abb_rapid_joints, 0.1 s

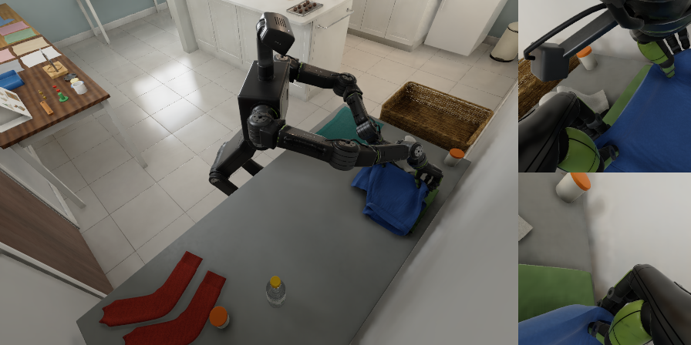R joints 91 19 -110 53 -112 43 -152, 722 -187 894, 13 -28 -95, 95 30 4, 4, tips 18 27 124, 21 46 124, 4 47 126, -13 47 122, -28 49 109. L joints 80 -1 -92 74 38 -82 110, 581 -90 895, 15 -21 -97, -90 -43 -5, 1, tips 18 -33 123, 22 -51 126, 4 -48 125, -13 -47 122, -28 -49 109. Torso joints 402. Base. Camera 239 -948 1822, -18 60 -78, 98 21 -6
T_ROB_R: MoveAbsJ [90.7,19.4,-110.3,52.8,-112.2,43.0,-152.0], vmax, fine, tool0;
T_ROB_R: g_MoveTo 3.9;
T_ROB_R: Set_thumb [18.3,27.4,123.6];
T_ROB_R: Set_index [21.3,46.0,124.2];
T_ROB_R: Set_middle [3.8,46.6,125.8];
T_ROB_R: Set_ring [-12.7,47.2,121.6];
T_ROB_R: Set_little [-27.9,49.0,109.5];
T_ROB_L: MoveAbsJ [79.6,-0.6,-91.6,73.8,38.0,-82.1,110.0], vmax, fine, tool0;
T_ROB_L: g_MoveTo 1.4;
T_ROB_L: Set_thumb [17.7,-33.1,122.8];
T_ROB_L: Set_index [22.0,-51.4,126.0];
T_ROB_L: Set_middle [3.9,-47.5,125.4];
T_ROB_L: Set_ring [-12.7,-47.1,121.8];
T_ROB_L: Set_little [-27.9,-48.8,108.8];
Set_torso [401.9];
Set_base [0.0,0.0,0.0];

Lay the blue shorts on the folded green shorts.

T_ROB_R: MoveAbsJ [87.8,13.7,-109.6,43.4,-109.8,42.4,-156.3], vmax, fine, tool0;
T_ROB_R: g_MoveTo 0.0;
T_ROB_R: Set_thumb [20.5,68.0,104.6];
T_ROB_R: Set_index [18.1,26.1,113.0];
T_ROB_R: Set_middle [5.1,36.0,118.4];
T_ROB_R: Set_ring [-12.6,46.9,121.1];
T_ROB_R: Set_little [-27.8,49.1,109.4];
T_ROB_L: MoveAbsJ [78.1,1.0,-91.6,72.3,37.8,-80.6,109.4], vmax, fine, tool0;
T_ROB_L: g_MoveTo 0.0;
T_ROB_L: Set_thumb [20.1,-67.5,105.8];
T_ROB_L: Set_index [17.9,-25.3,112.6];
T_ROB_L: Set_middle [5.2,-35.7,118.3];
T_ROB_L: Set_ring [-12.7,-47.0,121.8];
T_ROB_L: Set_little [-27.7,-48.7,108.7];
Set_base [-0.3,0.0,0.0];
